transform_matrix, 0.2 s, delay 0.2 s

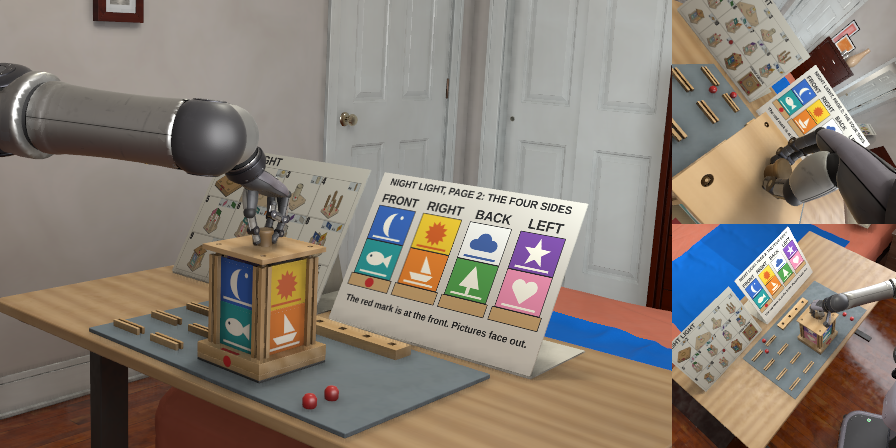R 431 -370 211, 0 -3 -100, 92 -40 1, 15, tips 14 23 105, 21 50 105, 5 52 105, -9 36 47. Base. Camera -929 -908 526, 94 29 -20, 30 -95 4
matrix: 0.402 0.916 -0.002 0.431 0.915 -0.402 -0.030 -0.370 -0.028 0.010 -1.000 0.211; gripper: 0.015; thumb: 0.014 0.023 0.105; index: 0.021 0.050 0.105; middle: 0.005 0.052 0.105; ring: -0.009 0.036 0.047
base: 0.000 0.000 0.000

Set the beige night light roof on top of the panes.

matrix: 0.402 0.916 -0.002 0.430 0.915 -0.402 -0.030 -0.369 -0.028 0.010 -1.000 0.202; gripper: 0.000; thumb: 0.015 0.035 0.102; index: 0.019 0.043 0.103; middle: 0.005 0.047 0.103; ring: -0.009 0.037 0.047
